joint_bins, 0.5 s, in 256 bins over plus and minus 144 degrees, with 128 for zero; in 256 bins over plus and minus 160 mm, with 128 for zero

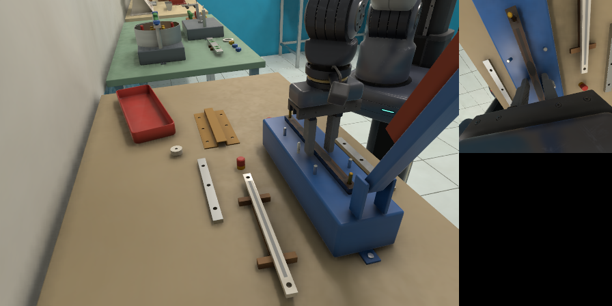R joints -14 43 79 0 58 -47, 543 121 88, 0 0 -100, 88 -48 0, 28. Torso joints 496. Base. Camera 983 391 399, -54 -65 -54, -74 67 -5

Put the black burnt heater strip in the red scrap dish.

128 128 128 128 128 128 0 128 128 128 128
